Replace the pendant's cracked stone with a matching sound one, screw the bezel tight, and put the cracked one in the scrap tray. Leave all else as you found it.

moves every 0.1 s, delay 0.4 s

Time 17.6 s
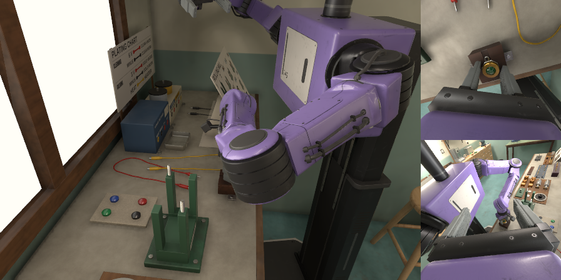C530 R503527470545535418411506454094e537533569 L518633424500600500567500574044e518563341

L500500500499579500500
L500500500499579500500e493474510
L500500500499579500500
L500500500500579500500
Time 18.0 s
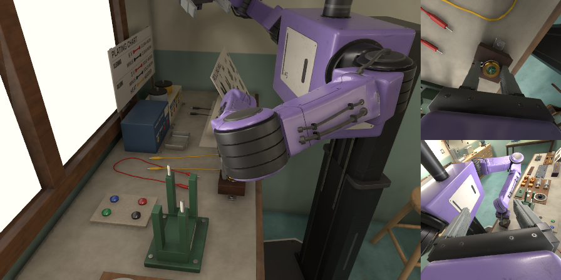C530 R503528470545534418411506454094e537533569 L519633424500600500600500499044e515554343

L500500500500580500500
L500499500500579499500
L500499500499580499500
L500499499499579500500e498476513
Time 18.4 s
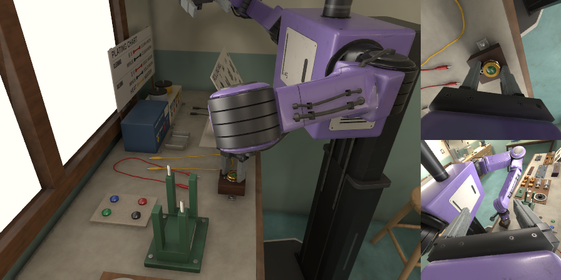C530 R503528470545534418411506454094e537533569 L518633424500600500567500425044e513546347

L500500499500579500500
L500500499500575500500
L500500499500568500500
L500500500500551500500
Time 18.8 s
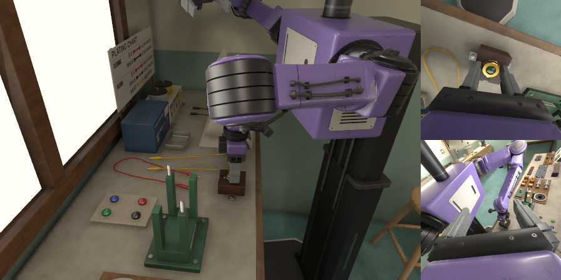C530 R503527470545535418411506454094e537534569 L519633424500600500489500401044e511537351

hold
hold
hold
hold
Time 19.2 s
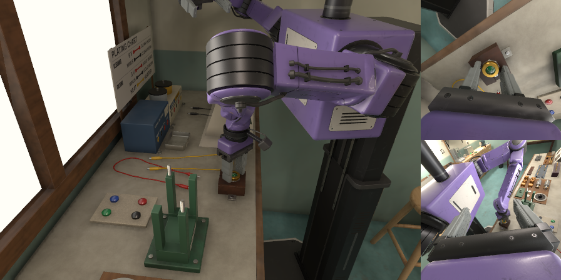C530 R503527470545535418411506454094e537534569 L518633424500600500421500439044e511531355

hold
L500500500500500500460
L500500500500500500460
L500500500500500500460
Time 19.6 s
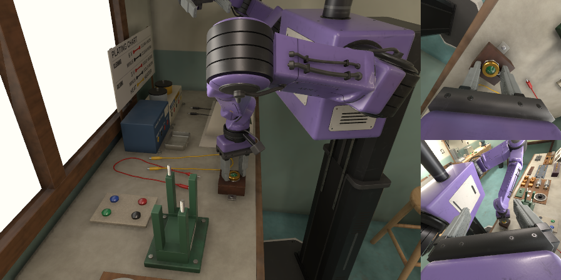C530 R503527470545535418411506454094e537534569 L519633424500600500408500461044e511528356

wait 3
L500500500500500500490
L500500500500500500490
L500500500500499500490
L500500500500486500500
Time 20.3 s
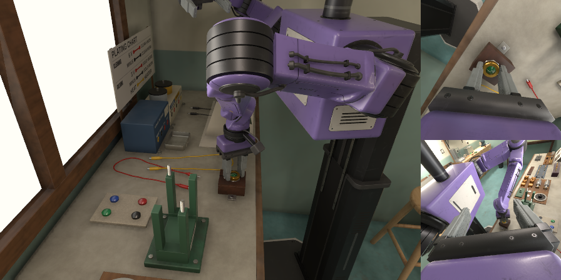C530 R503527470545535418411506454094e537534569 L519633424500600500408500461035e511528357

L500500500500468500500
L500500500500448500500e500516489
L500500500500434500500
L500500500500426500500
L500500500500423500500
L500500500500421500500e503527483
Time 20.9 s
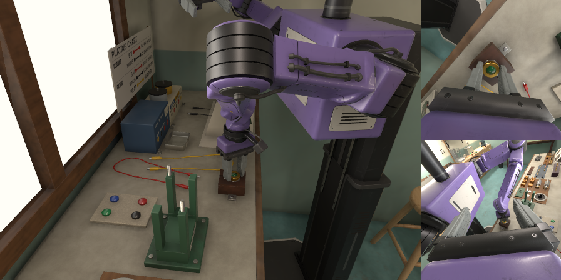C530 R503527470545535418411506454094e537534569 L519633424500600500416500446035e511529356

L500500500500421500500
L500500500500421500500
L500500500501421500500
L500500500501420500500
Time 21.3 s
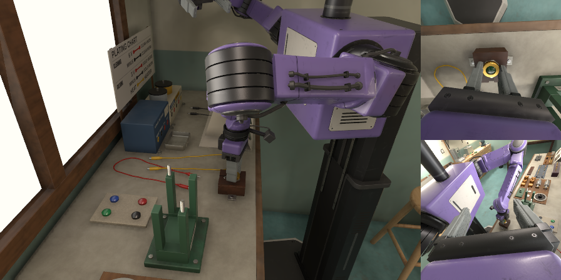C530 R503527470545535418411506454094e537534569 L519633424500600500476500403035e511535352

L500500500501420500500e507527488
L500500500500420500500
L500500500500421500500e508529490
L500500500500421500500
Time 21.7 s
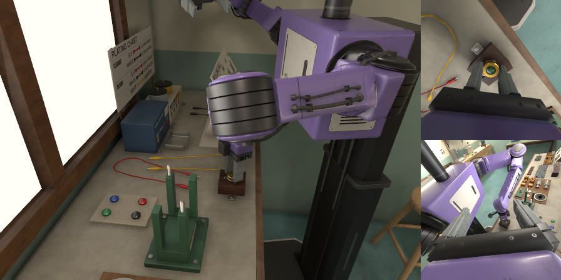C530 R503527470545535418411506454094e537534569 L519633424500600500555499417035e512543348

L500500500500421500500
L500500500500420500500
L499500500500420500500e511530492
L499500500500420500500
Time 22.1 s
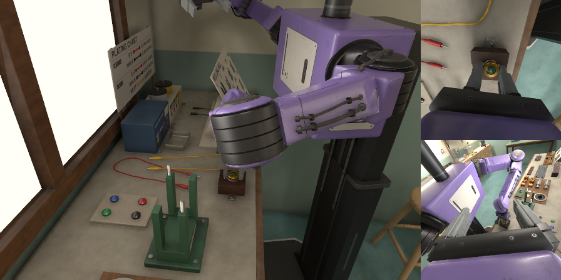C530 R503527470545535417411506454094e537533569 L519633424500600500599500485035e514551345

L499500500500421501500
L499500500500421501500
L499500500500421501500
L499500500500420500500e515531498
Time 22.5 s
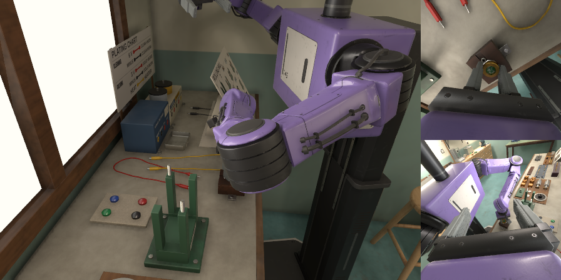C530 R503528470545535417411506454094e537533569 L519633424501600500577500564035e517560342

L499501500500420500500
L499501500500420500500
L500501500500420500500
L499501500500421500500
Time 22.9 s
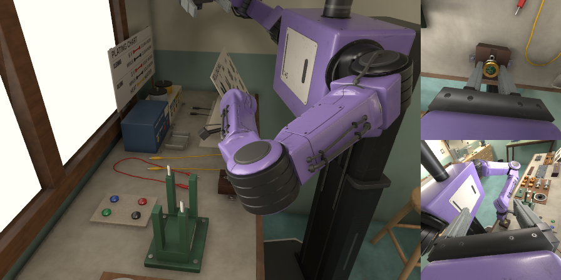C530 R503527470545535418411506454094e537533569 L519633424500600500505500600035e521568341

L499501500500421500500
L499500500500421500500
L499500500500421500500
L499500500500425500500
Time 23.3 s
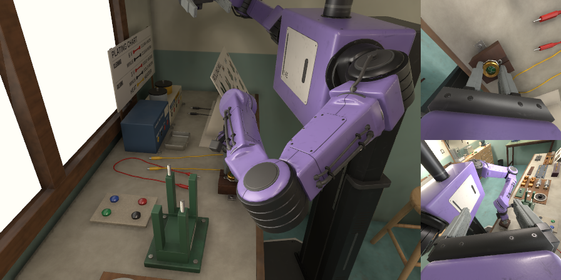C530 R503527470545535418411506454094e537533569 L519633424500600500429500570035e525577340

L499500500500431501500
L499500500500449501500
hold
hold
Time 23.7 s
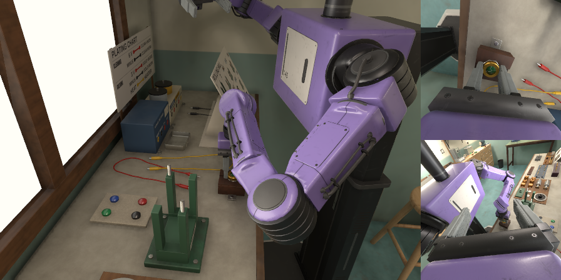C530 R503527470545535418411506454094e537533569 L519633424500600500400500495035e530585341

hold
L499500500500499500500
hold
L499500500500500500515
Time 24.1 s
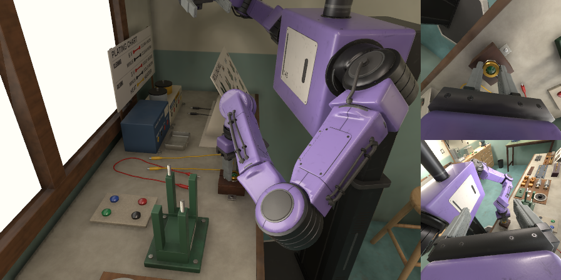C530 R503527470545535417411506454094e537533569 L519633424500600500416500445035e534591343

L499500500500501501509
L500500500500502500500
L501500500500515500500
L501500500500533500500e494492497
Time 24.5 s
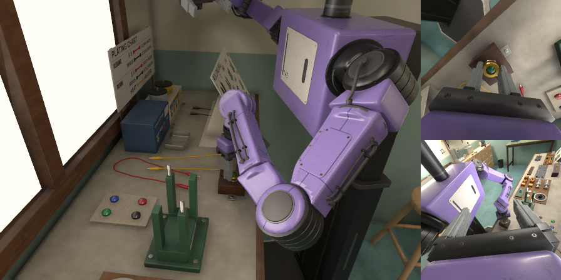C530 R503527470545535418411506454094e537533569 L519633424500600500418500443035e534591343

L501500500500552500500
L500500500500566500500
L500500500500574500500
L500500500500577500500
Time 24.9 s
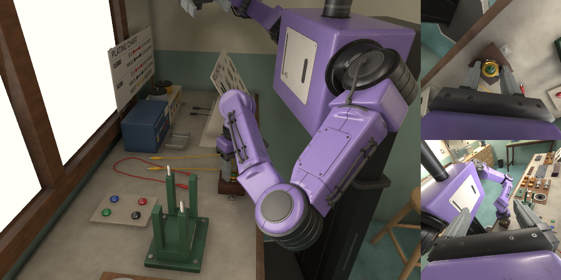C530 R503527470545535418411506454094e537533569 L518633424500600500415500448044e534591343

L500500500500579500500
L500500500500579500500
L500500500500579500500
L500500500500579500500e487475499
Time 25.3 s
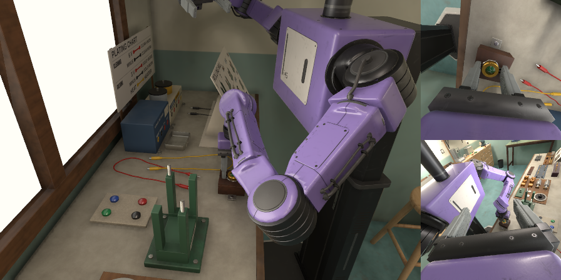C530 R503527470545535418411506454094e537533569 L518633424500600500401500512044e530586341

L500499500500579500500
L501499500500579499500
L500499499500579500500
L500500499500579500500
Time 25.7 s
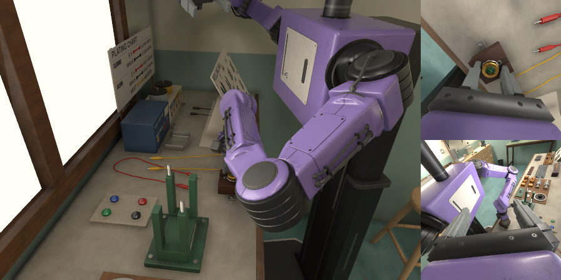C530 R503527470545535418411506454094e537533569 L518633424499600500442500582044e525577340

L500500499500579500500
L500500500500579500500e489473505
L500500500500580500500
L500500500500580500500
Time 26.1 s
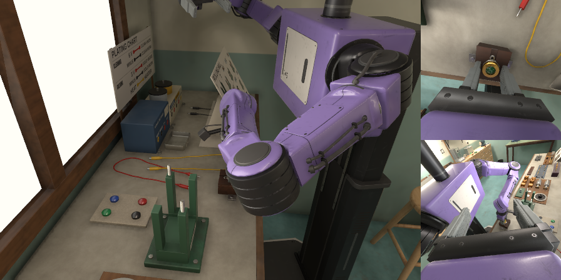C530 R503527470545535418411506454094e537533569 L518633424500600500522500598044e521569341

L500499500500579500500
L500499500500579499500e492474508
L500499500499579499500
L500500499499579500500
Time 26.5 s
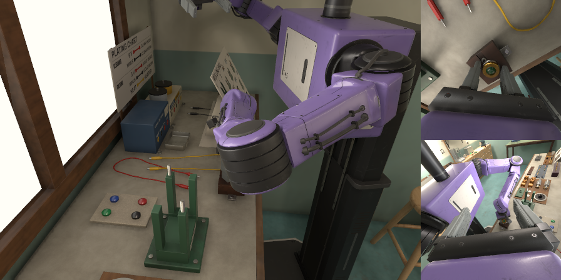C530 R503528470545535418411506454094e537533569 L518633424500600500587500549044e517560342

L500500500500579500500
L500500499500579500500
L500500500500580500500e495474511
L500500499500580500500
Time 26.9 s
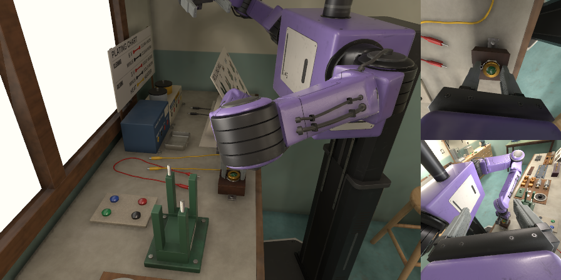C530 R503527470545535418411506454094e537533569 L518633424500600500595500468044e514552344

L501500500500580500500
L500499500500579500500
L500499500499579500500e497475515
L500500500499579500500
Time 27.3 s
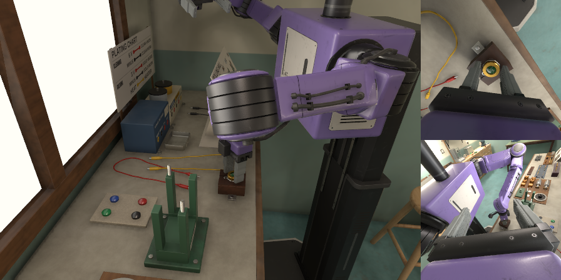C530 R503527470545535418411506454094e537533569 L518633424500600500540500408044e512543348

L500500500499575500500
L500500500500568500500
L500500499500550500500
L500500500500530500500
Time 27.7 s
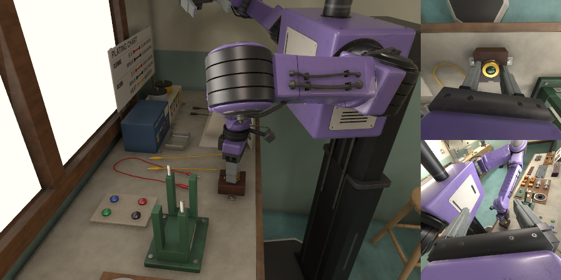C530 R503527470545535418411506454094e537533569 L518633424500600500459500409044e511535352

L500500499
hold
hold
hold
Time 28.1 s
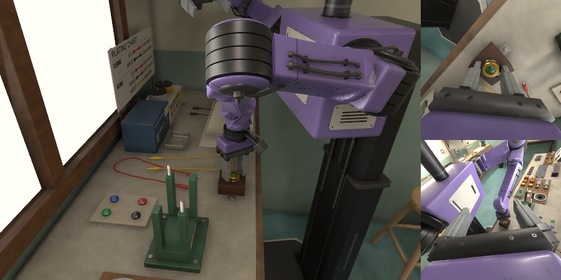C530 R503527470545534418411506454094e537533569 L518633424499600500411500455044e511529356

L500500500500500500460
L500500500500500500460
L500500500500500500464
hold
L499500500500499500500
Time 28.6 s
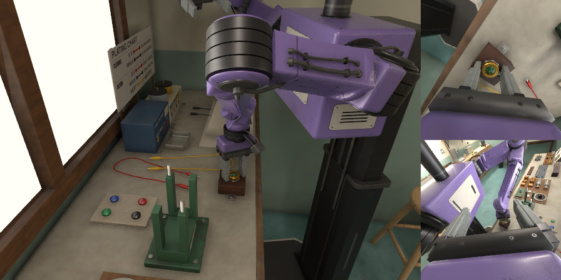C530 R503527470545535418411506454094e537533569 L518633424499600500408499461044e511528357

L500500500500486500500
L500500500500468500500e500512492
L500500500500448500500
L499500500500434500500
L499500500500426500500
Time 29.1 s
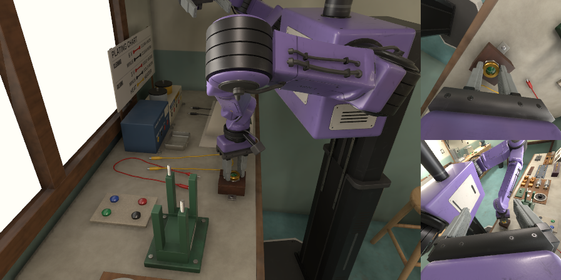C530 R503527470545535418411506454094e537533569 L519633424500600500408500461035e511528357

L499500500500423500500
L499500500501421500500e504527484
L499500500501421500500
L499500500501420500500
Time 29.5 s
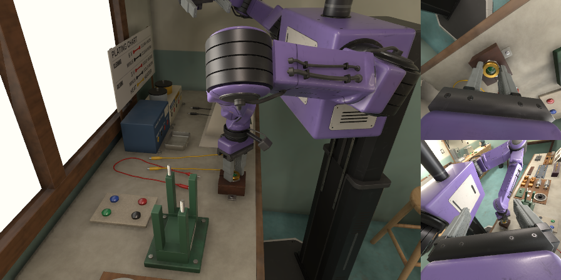C530 R503527470545535418411506454094e537533569 L519633424500600500432500427035e511532355

L499500500500421500500
Re500499500 L499500500500420500500e506527487
L499500500500421500500
L499500500500420501500
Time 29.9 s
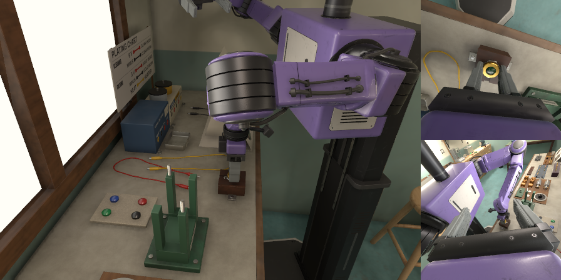C530 R503528470545535418411506454094e537534569 L519633424500600500507500400035e512539350

L499500500500421501500
L499500500500420501500e509530489
L499500500500420500500
L499500499500420500500
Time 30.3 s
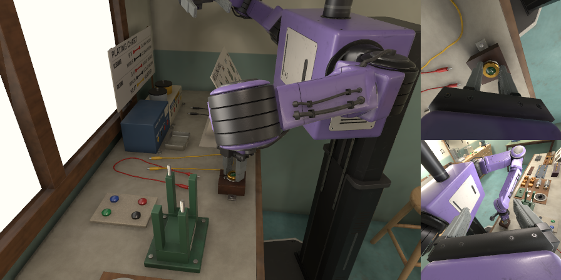C530 R503527470545535418411506454094e537533569 L519633424501600500578499438035e513547346

L499500499500421500500
L500500500500421501500
L500500500500421501500
L500500500500420500500e512529496
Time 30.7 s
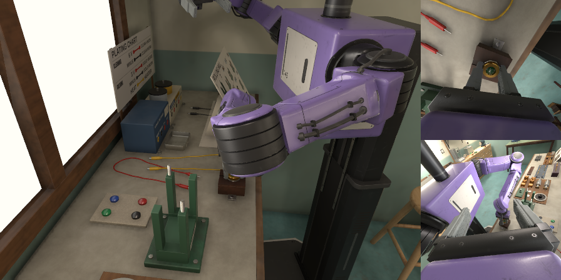C530 R503527470545535417411506454094e537533569 L519633424500600500599500517035e515555343

L500500500500420500500
L500500500500420500500
L500500500500421500500
L500501500500421500500e516530499
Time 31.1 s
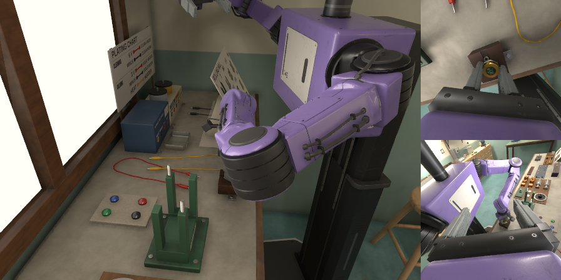C530 R503527470545535417411506454094e537533569 L519633424500600500554500584035e519564341

L500501500500421500500
L500501500500420500500
L500501500500420500500
L500501500500420500500
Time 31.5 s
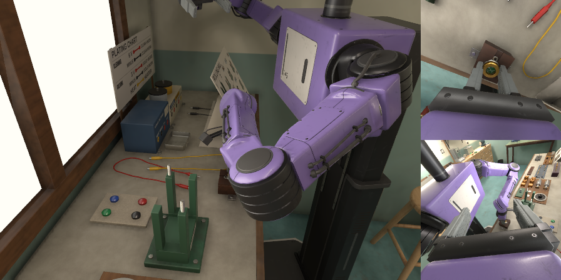C530 R503527470545535418411506454094e537533569 L519633424500600500473500596035e522572340

L500500500500421500500
L499500500500425500500
L499500500501432500500
L499500500501450500500
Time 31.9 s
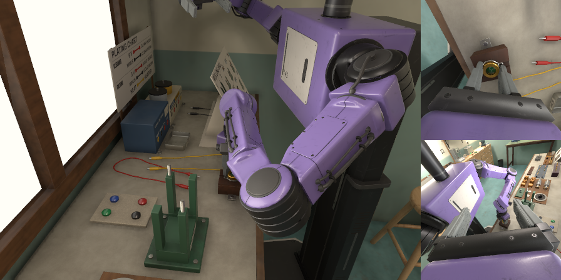C530 R503527470545535418411506454094e537533569 L519633424500600500411500545035e527581341

L500499500500470500500
L500496500
L500493500
L500490500
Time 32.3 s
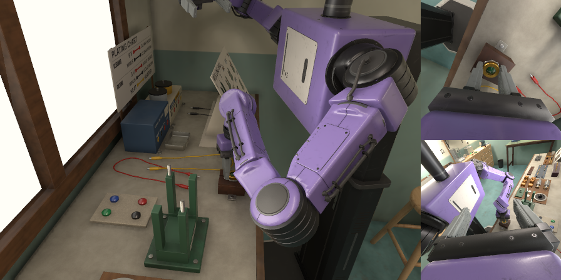C530 R503527470545535418411506454094e537533569 L519633424500600499406500467035e532588342

L500487500
L501489500
hold
hold
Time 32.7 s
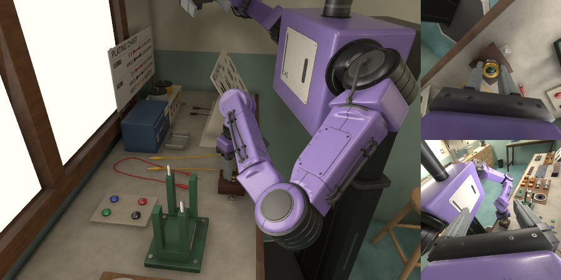C530 R503527470545535418411506454094e537533569 L518632424500600499417500444035e534591343

hold
L500499500
hold
L500499499
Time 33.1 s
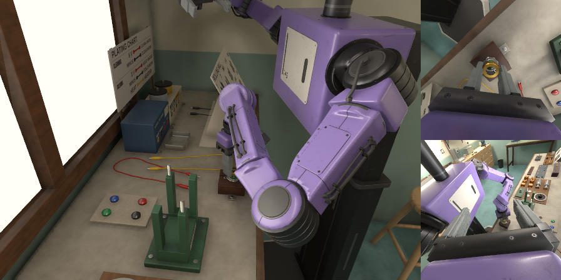C530 R503527470545535418411506454094e537533569 L518629424500600499418500443035e532589343

L499499490500507500500
L497499478500516500500
L494501460501529500500
L492503446501539500500
L491511438500545500500e539472448
L491520438500545501500
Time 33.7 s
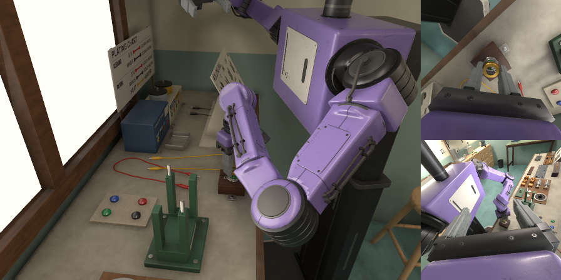C530 R503527470545535418411506454094e537533569 L518628423500600499417500444035e532589343

L494530451499536501500
L496536468500524500500
L498534483
L499527493
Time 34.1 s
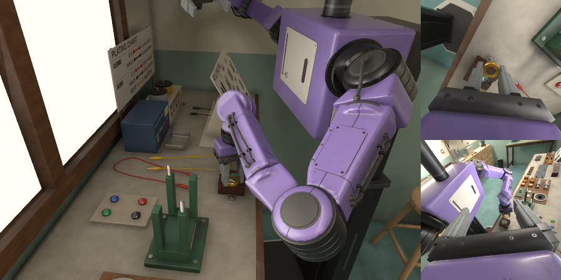C530 R503527470545534417411506454094e537533569 L516629410500600500403500476035e540582330

L499516497500502501500
L500508499500501501514
L501503500500500501510
L500501500500500500500
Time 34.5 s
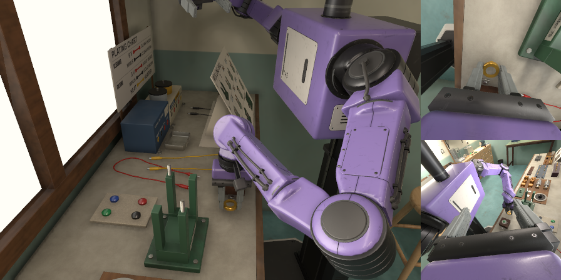C530 R503527470545535417411506454094e537533569 L515639397500600500400500508035e549578321

hold
hold
L500500500
hold
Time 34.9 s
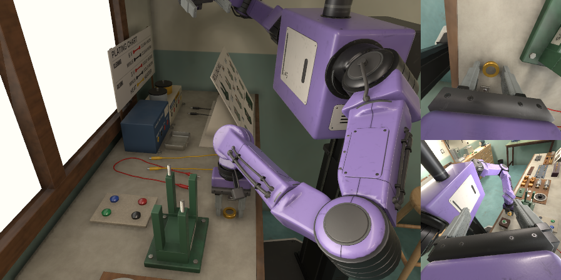C530 R503527470545535418411506454094e537533569 L515643397500600500400500510045e551579321

hold
R502514493505501504493 L500492500
R505529485510502508483 L499482501
R508547476516503513500 L492466506
R509559470520504517490 L484454512500500500497
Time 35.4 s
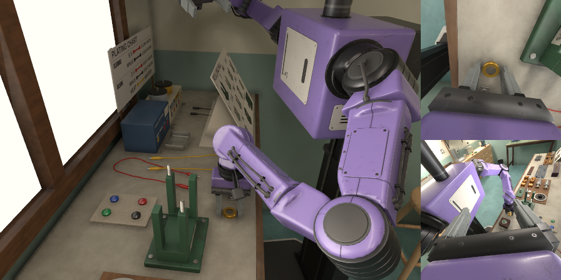C530 R503527470545535418411506454094e537533569 L515643397500600500400500510045e550579321

R510566466523504520500 L469449522
R510569465525504521489 L457451529
R509570465525504522500 L446459532e448494535
R509570466525505522491 L437465530
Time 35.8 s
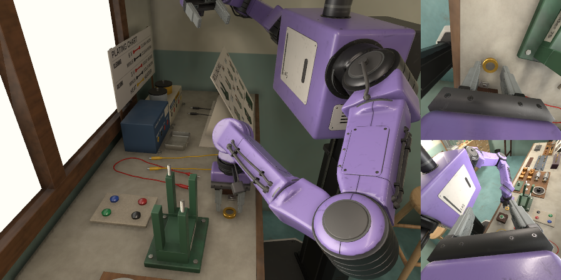C530 R504536465540546421410503456067e537533569 L514637397500600500400500509045e549578321

R510569466524505521500 L431474524
R511568466523504520492 L426481517500500500496
R511568467523503518500 L423489510
R511568467522503516494 L421495503
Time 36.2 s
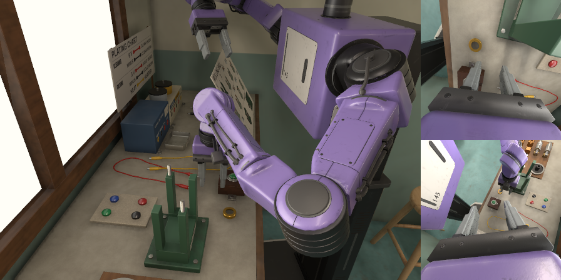C530 R507557455525572435409495460047e532528566 L501623406500600500400500509042e536575327

R511569468521503513500 L420501496
R511568468521502510496 L421507490500500501497
R512569469520501507500 L424514482
R513569470520501505500 L428521475
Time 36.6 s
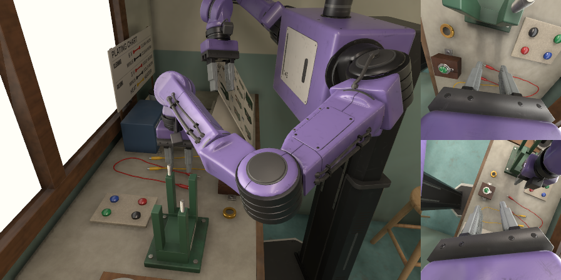C530 R510578445506589455409487461033e521516553 L479617411501600500400501509038e523571339

R513569471518501502500 L433529467500500502500
R514568472517501499500 L440534464
R513562475515500496500 L453536467
R511552479512500495497e491533439 L467533474500500502497
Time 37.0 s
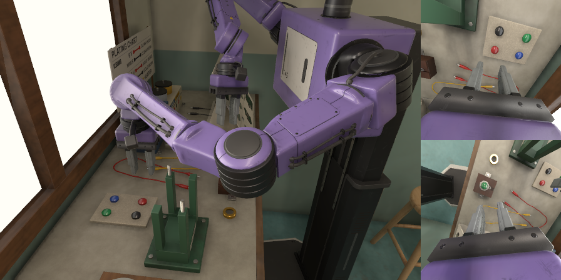C530 R513599435496597477410486459029e508505525 L455619408501600500400501510035e515568349

R508535486508500496500 L481524484500500502497
R505519492 L491515491
L497507496499500501500
hold
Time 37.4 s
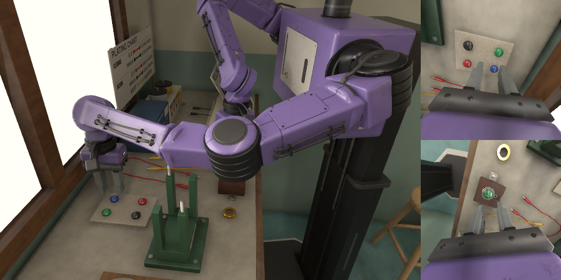C530 R517619427497600495409495458029e501511496 L437628399501600500400501510035e511568359

hold
hold
hold
hold
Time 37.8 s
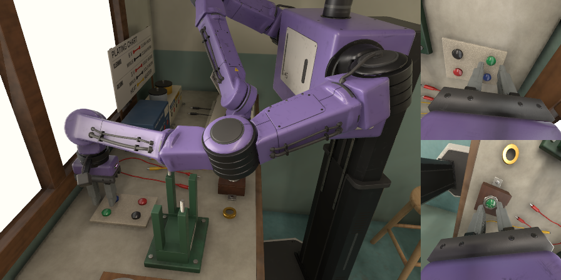C530 R519626424500600500409500458026e500517486 L434633396500600500400500510032e511569363

R500508500
R500515501 L500501500
R500519501 L500509498
R500517500 L500518496
R500514500 L500522496
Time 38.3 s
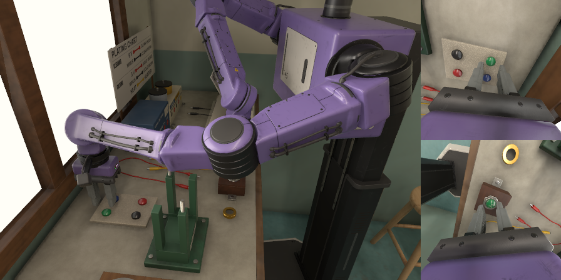C530 R519626424500600500409500458026e500517486 L434633396500600500400500510032e511569363

R500510500 L500520497
R500506500 L500513499
hold
hold
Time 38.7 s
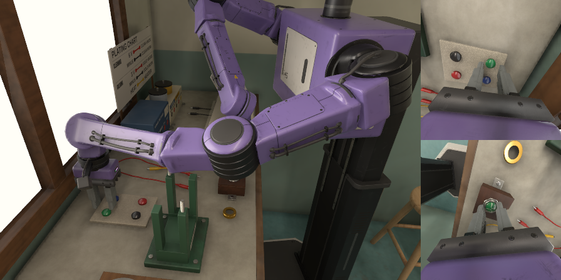C530 R519631424500600500409500458026e499520484 L434636395500600500400500509032e511570363

hold
R500501500500500500491 L500500500500500500485
hold
hold
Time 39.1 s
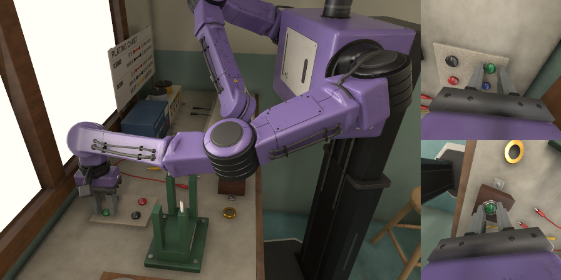C530 R518633424500600500409500458026e499521483 L434640395500600500400500510032e511572365

L500500500
R500502501500500500492
L500500500500500500492
hold
